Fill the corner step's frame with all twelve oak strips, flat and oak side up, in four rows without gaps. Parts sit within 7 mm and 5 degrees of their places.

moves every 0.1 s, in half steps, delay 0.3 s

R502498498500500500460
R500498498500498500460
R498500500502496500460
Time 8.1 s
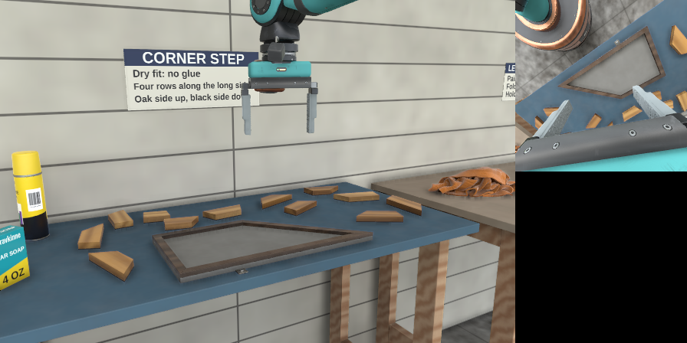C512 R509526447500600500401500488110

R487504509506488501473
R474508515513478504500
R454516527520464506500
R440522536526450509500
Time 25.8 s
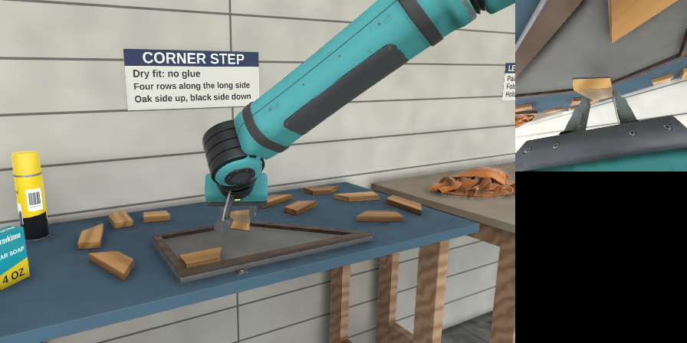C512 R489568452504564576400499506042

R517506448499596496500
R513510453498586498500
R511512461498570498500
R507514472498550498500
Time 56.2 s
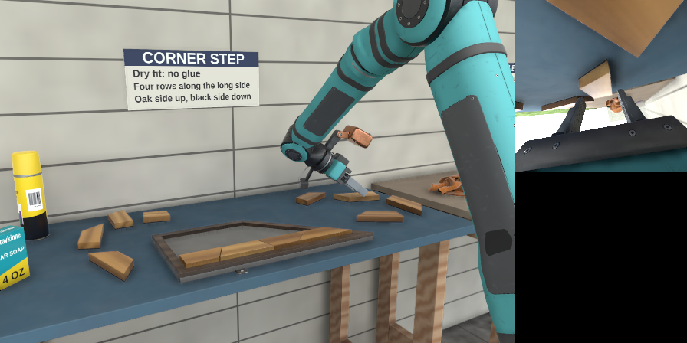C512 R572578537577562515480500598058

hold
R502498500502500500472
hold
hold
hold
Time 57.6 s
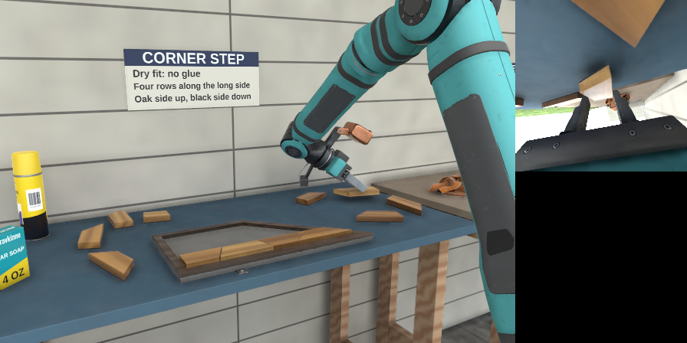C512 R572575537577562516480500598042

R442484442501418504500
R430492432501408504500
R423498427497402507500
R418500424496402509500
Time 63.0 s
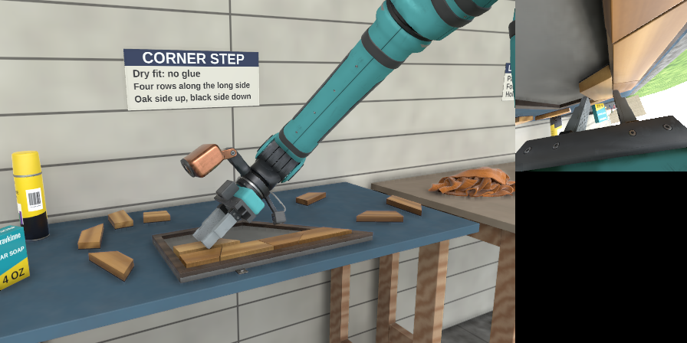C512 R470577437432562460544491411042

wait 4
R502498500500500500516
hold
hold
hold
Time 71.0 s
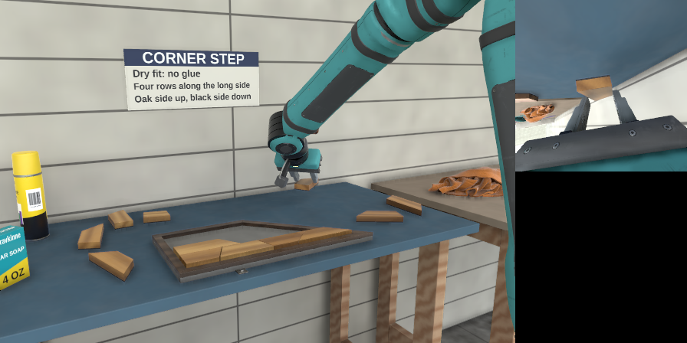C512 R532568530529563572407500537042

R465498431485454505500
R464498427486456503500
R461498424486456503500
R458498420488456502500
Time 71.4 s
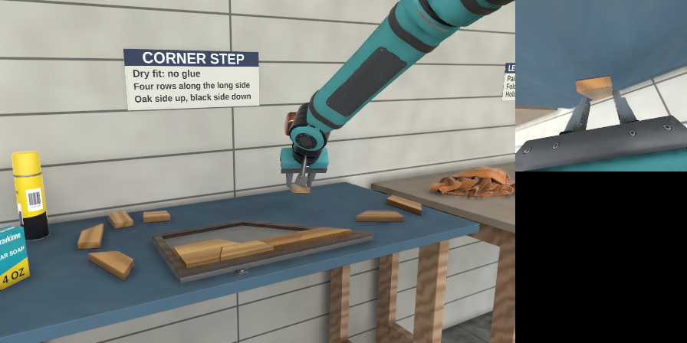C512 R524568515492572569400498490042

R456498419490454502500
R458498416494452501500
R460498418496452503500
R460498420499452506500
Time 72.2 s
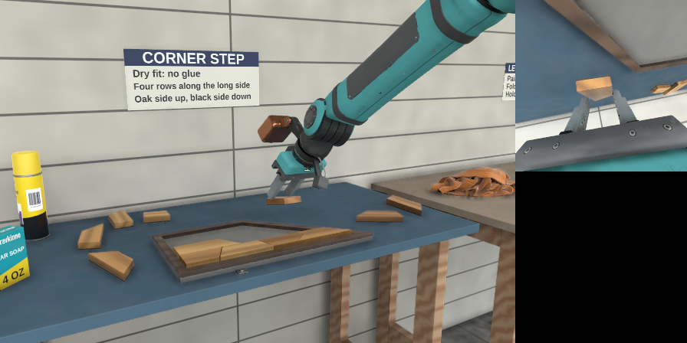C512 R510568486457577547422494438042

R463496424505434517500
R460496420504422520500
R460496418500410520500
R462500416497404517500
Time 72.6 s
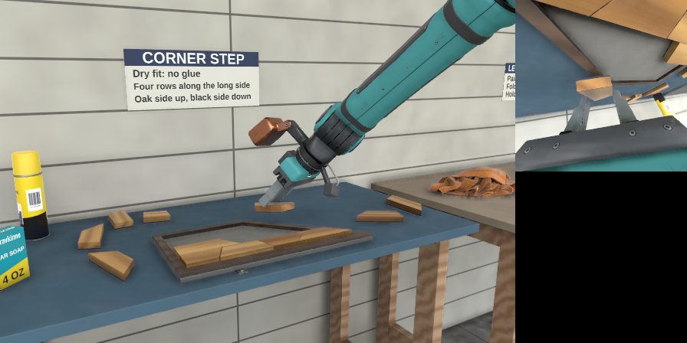C512 R503568473437572531449492414042

R464504419494404513500
R471510432495414507500
R480512447494430503500
R487514466496454501500
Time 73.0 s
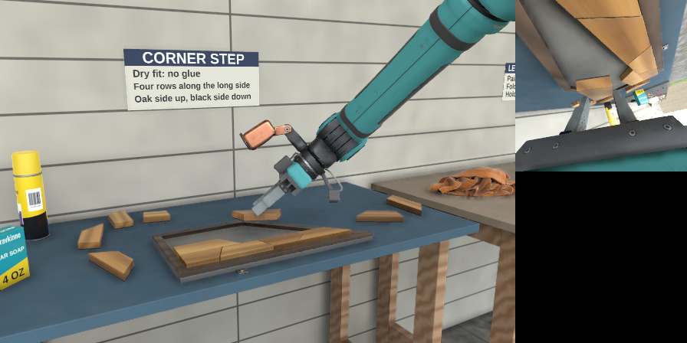C512 R496568458424564492503490401042

R494512481496474501500
R499508492
R501504496
hold
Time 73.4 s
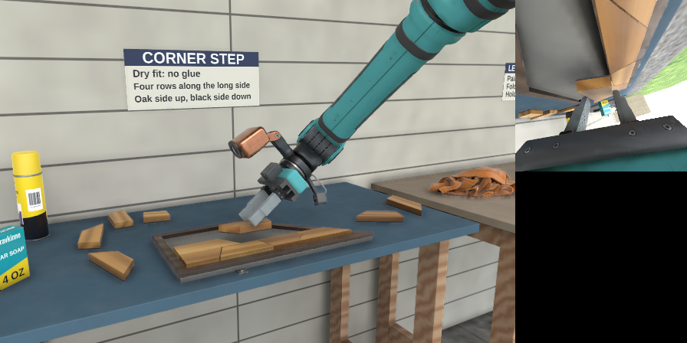C512 R492571449432562461542489410042

hold
hold
hold
R502500500502498500500
R502504500
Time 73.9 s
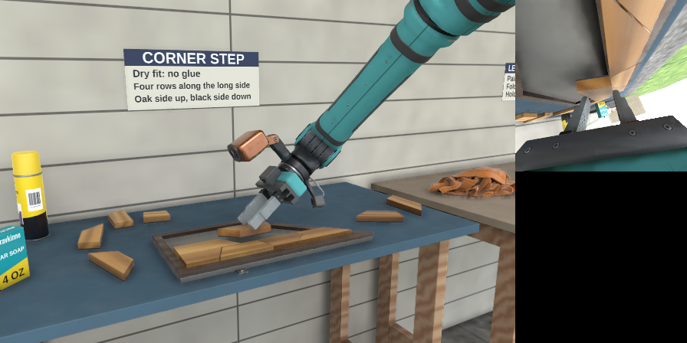C512 R492572448433562458544488411042

R500508500504498501500
R500508500
R502508500
R502506500
R502508498
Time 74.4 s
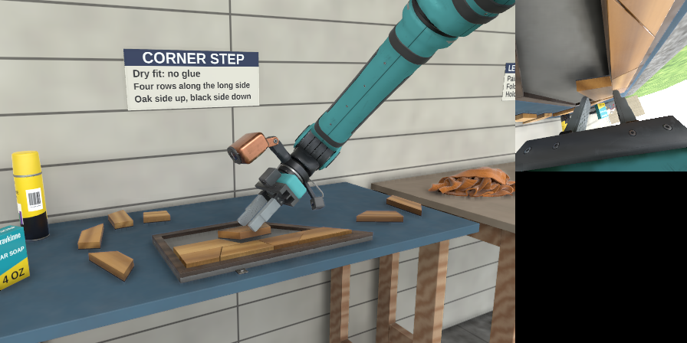C512 R492573448433562459545489411042

R501508496
R503508495
R503506495
R504504497
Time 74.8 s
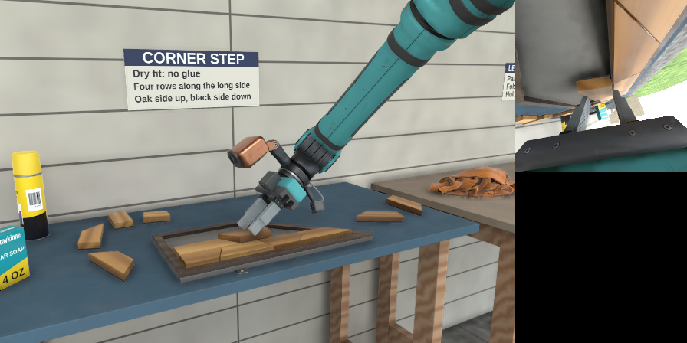C512 R492575449433562459545490411042

R502504498
hold
hold
R502496498
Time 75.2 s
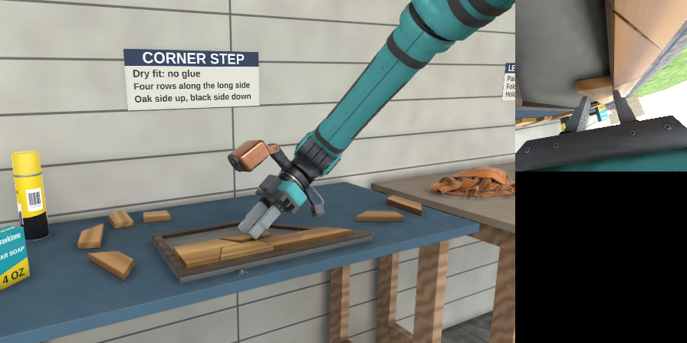C512 R492577448433562459545490411042

hold
hold
hold
R502498500
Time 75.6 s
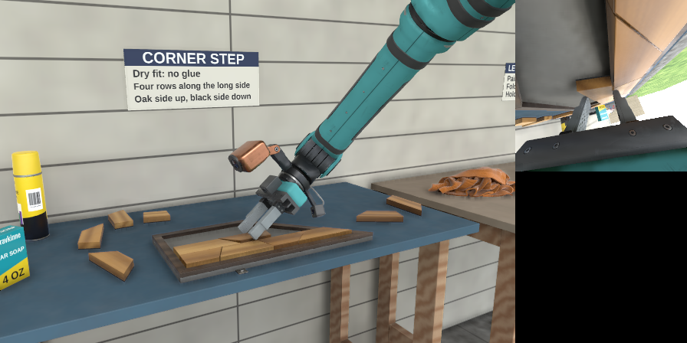C512 R492577448433562459545490411042

hold
R500498500500500500516
hold
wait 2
R503498495
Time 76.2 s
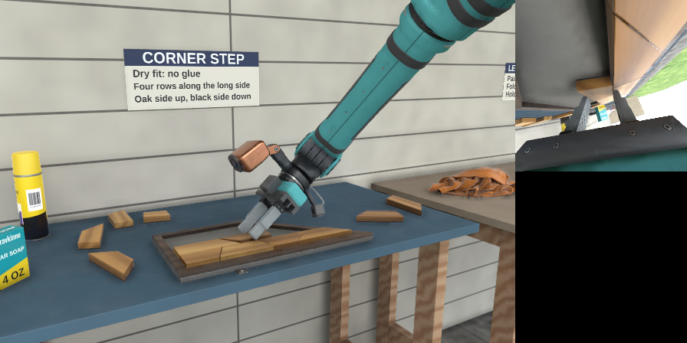C512 R492577448433562459545490411050

R506498491
R508498486
R508496488
R504496491
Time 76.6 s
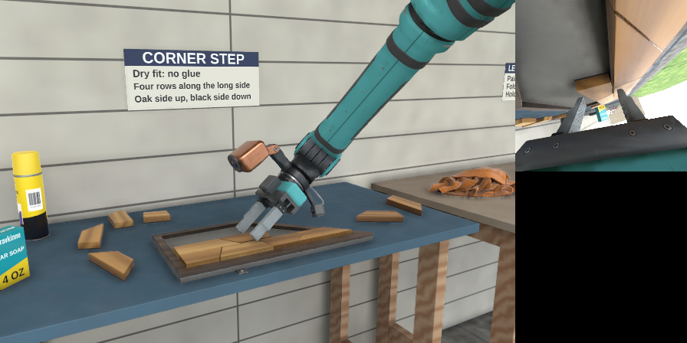C512 R492577448433562459545490411058

hold
R501496496
R502490498
R502482498
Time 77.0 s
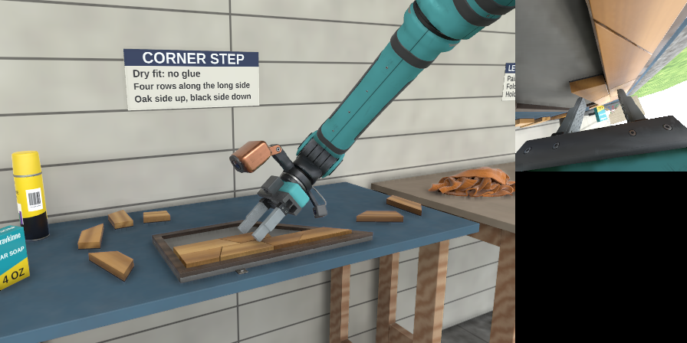C512 R493577446433562459545490411058

R500474500
R494468501500506500500
R482466503502518500500
R466470504502534500500
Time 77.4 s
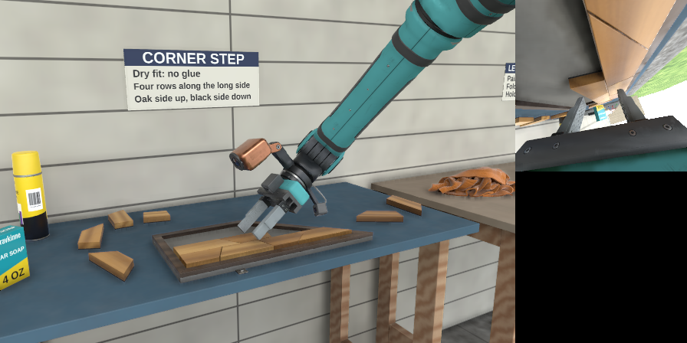C512 R493575446433562459545490411058

R449478510504552499500
R434488515503564495500
R422494517504572491500
R418498518503570485500
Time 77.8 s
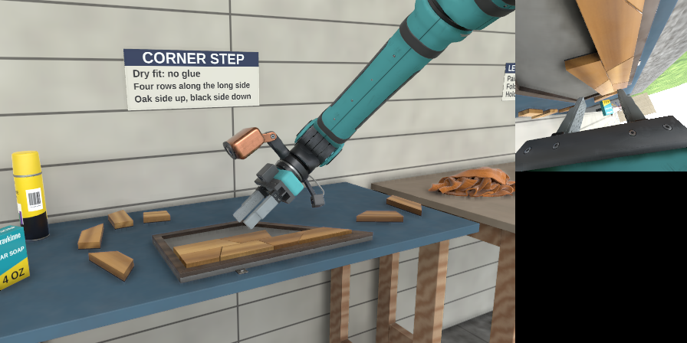C512 R490570447430563466536490407058

R418498518503564483500
R420498519503556481500
R424498517501546484500
R424496517499540486500
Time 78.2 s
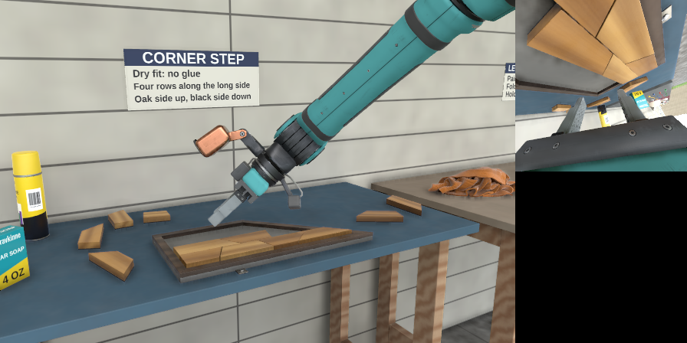C512 R474569450427569502489491401058

R423496515500536490500
R423496515500534492500
R421496515501532496500
R419496515502530500500
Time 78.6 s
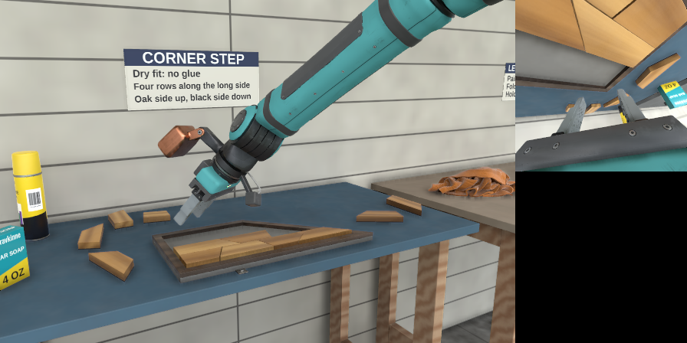C512 R460569454439576521460493409058

R417496516505530503500
R417496516507528505500
R419494515509528506500
R423496515512526508500
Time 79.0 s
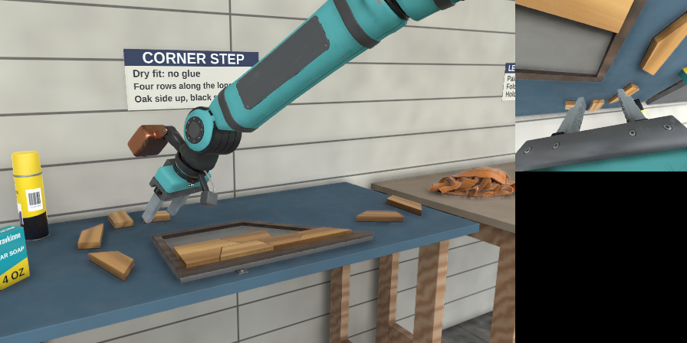C512 R445569456447578533442495419058

R427498514514526510500
R429496512514528510500
R429498513516534509500
R427502514516544509500
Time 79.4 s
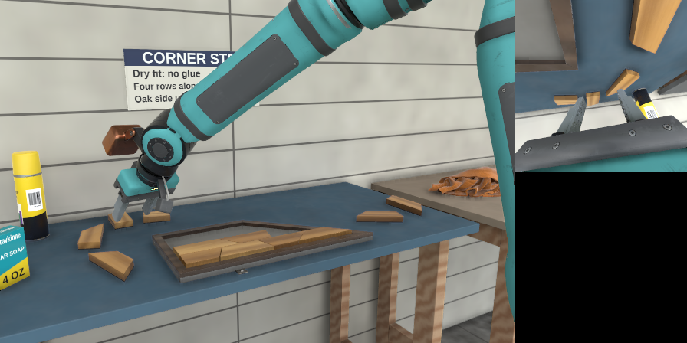C512 R429569459451574547429498430058

R427508514516552507500
R439516512513550506500
R455522509511542502500
R474522505506526501500
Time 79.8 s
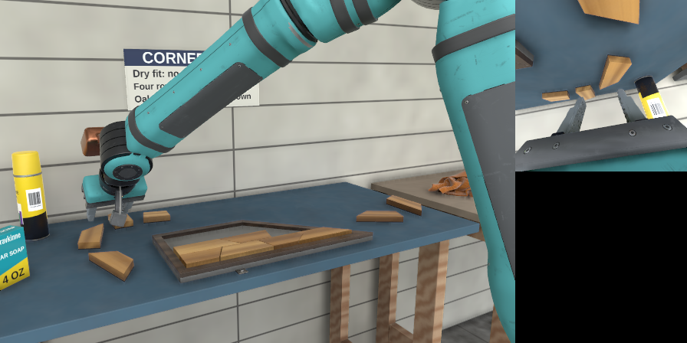C512 R416570462461566564415499448058

R488520502502514502500
R500514500
R502508500500502500500
hold
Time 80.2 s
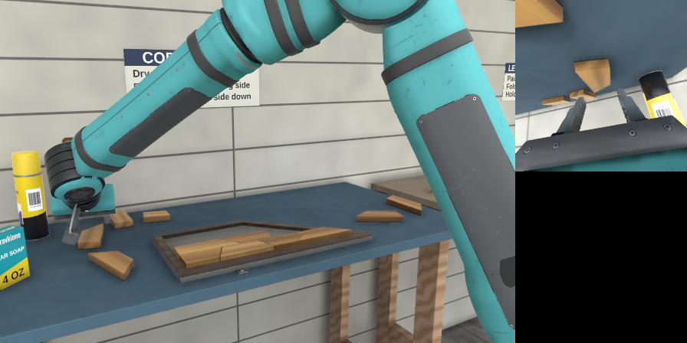C512 R407575464477562575405500470058

hold
hold
hold
hold
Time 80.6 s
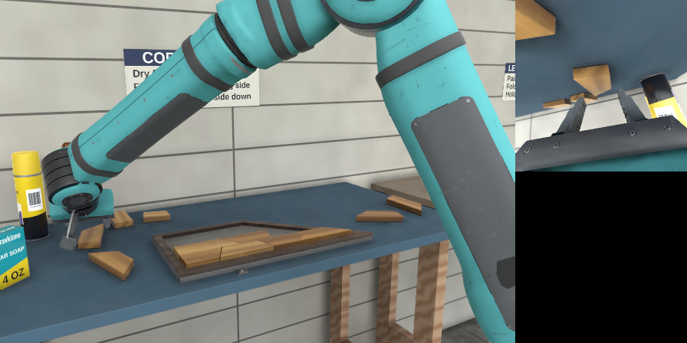C512 R407576464478562575404500472058

R502500498
R502504498
R502510498
R502512498
R502512498
R502508498
hold
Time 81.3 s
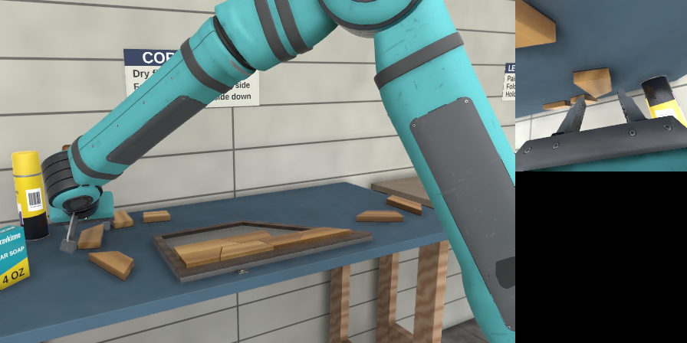C512 R407578464478562575404500472058

hold
hold
hold
hold
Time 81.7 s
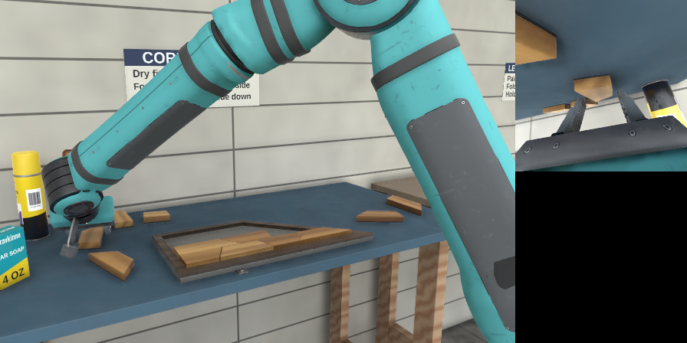C512 R407580464478562575404500471058

hold
hold
hold
R502496500502500500472
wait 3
R502492498
R502484498
R504470497
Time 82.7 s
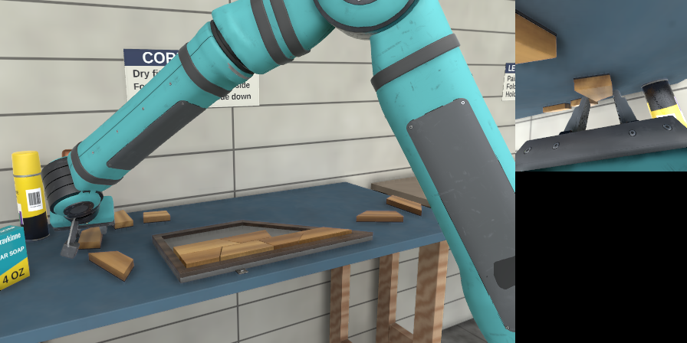C512 R407580464478561576404501471042

R504456499
R512448498500502502500
R524448497500508500500
R551454499500518500500
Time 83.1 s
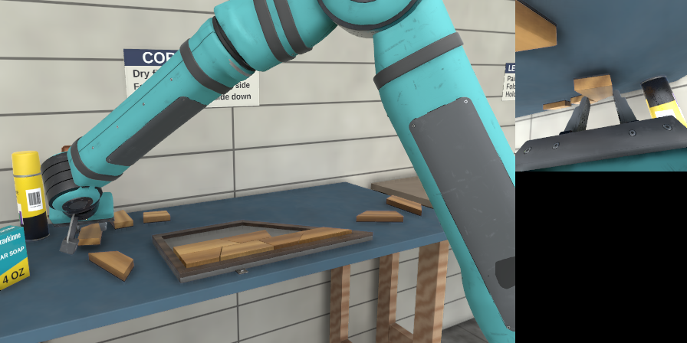C512 R407577463478561576404501471042

R581466497502530498500
R613480497501542496500
R637490494501550496500
R652494496499556494500
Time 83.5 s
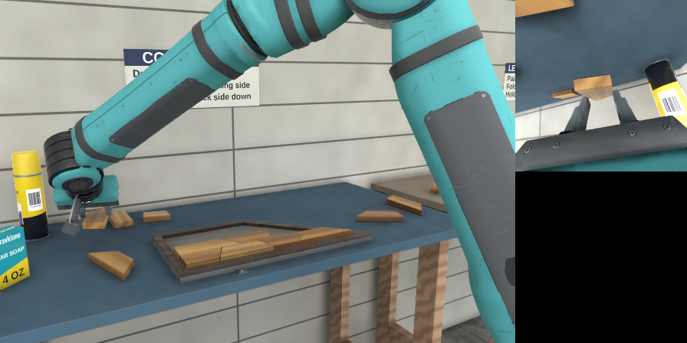C512 R413568463483562577402500478042

R660496494499558494500
R660498494499560494500
R660498494499560494500
R660498494497560494500
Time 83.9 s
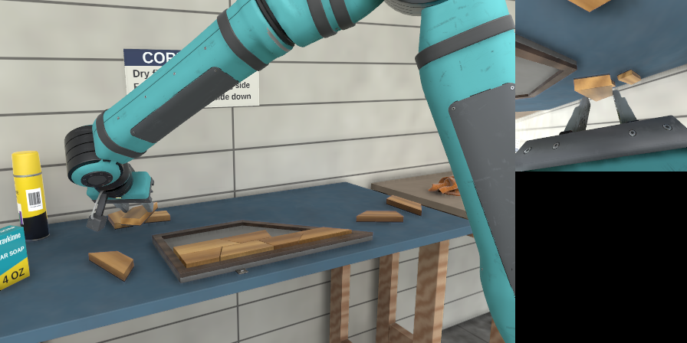C512 R438567463509562578400502509042

R660496494497560494500
R659496492497560494500
R659498492497560494500
R657500492497560494500
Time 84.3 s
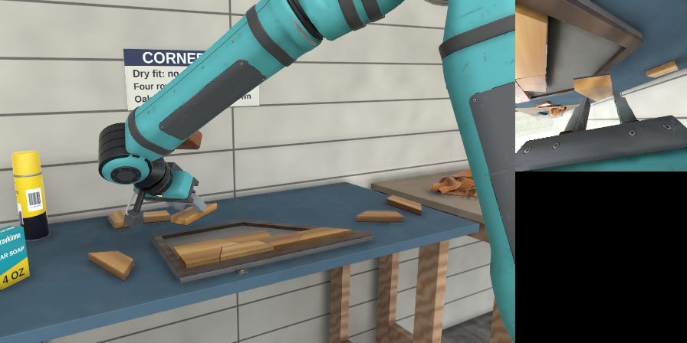C512 R467567462538562569411505545042

R653502493497558494500
R635508493497550494500
R611512493497542496500
R577514496498530498500
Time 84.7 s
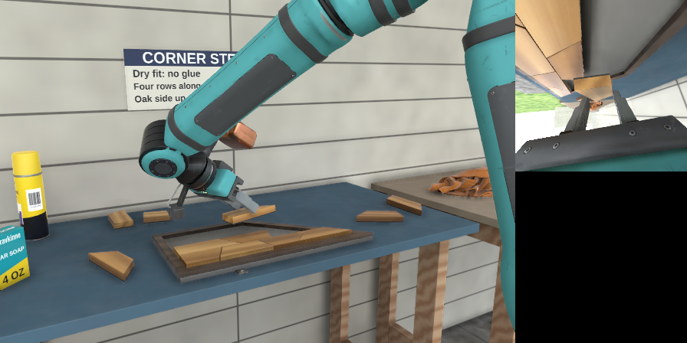C512 R496567461562562548434508574042

R546514497498518498500
R524512497
hold
R502502500
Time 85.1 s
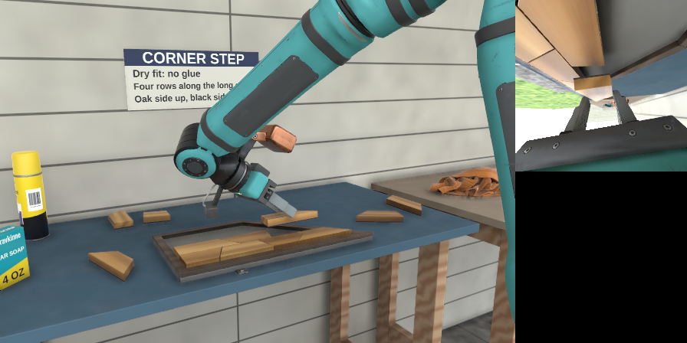C512 R514569461572562532452511587042

hold
hold
hold
R502498498
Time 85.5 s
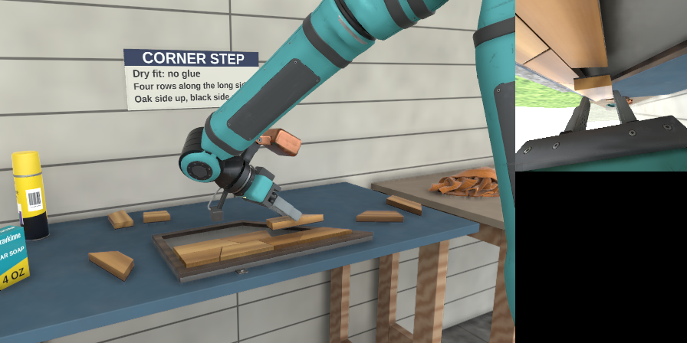C512 R516571460574561529455512589042

R502500498
R502504500
R502506500
R502508500
R502506498
R502506498
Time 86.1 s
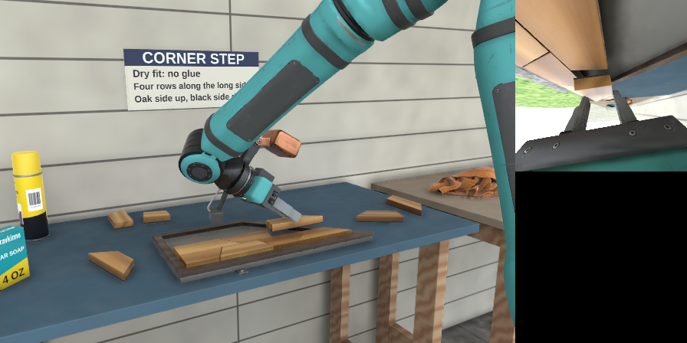C512 R516572461574561529455512589042

R501504496500502502500
R501502494
R501500494
hold
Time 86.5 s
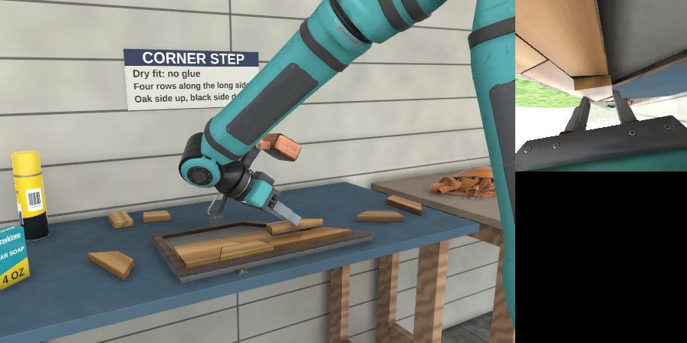C512 R516574461574561529455512589042

R500502498
R500504498
R502506498
R502506498
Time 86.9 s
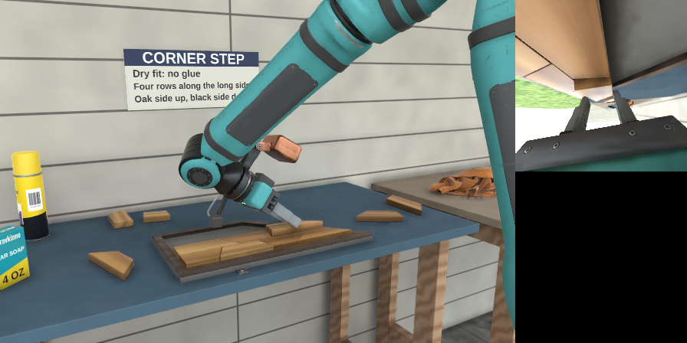C512 R516575460573562528456511589042

R502506498
R502506500
R502502500
hold
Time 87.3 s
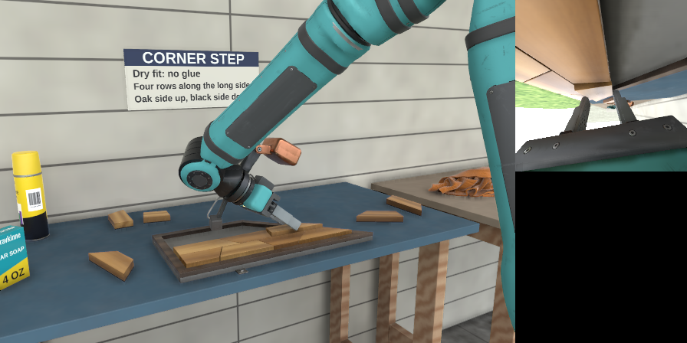C512 R516576460573562528456511589042

hold
R502500500500500500516
hold
hold
hold
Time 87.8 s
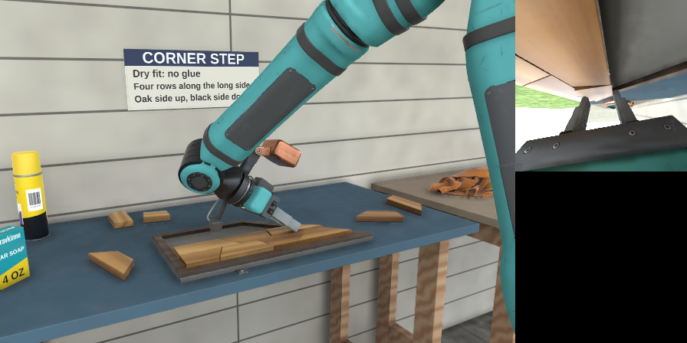C512 R516577460574562528456511589042

R503496495
R504496491
R506496487
R506498489
R506498491
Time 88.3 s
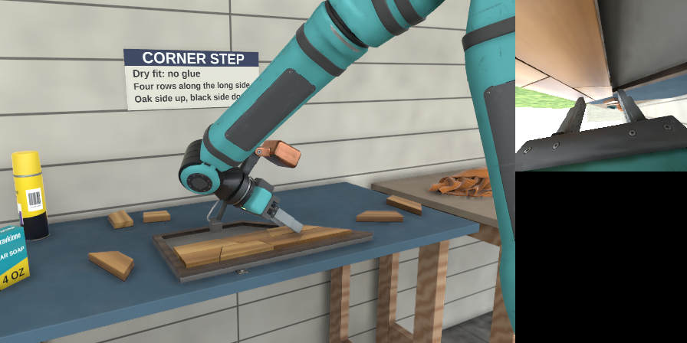C512 R516577460574561528456511589058

hold
R503494495
R502490498
R502482498
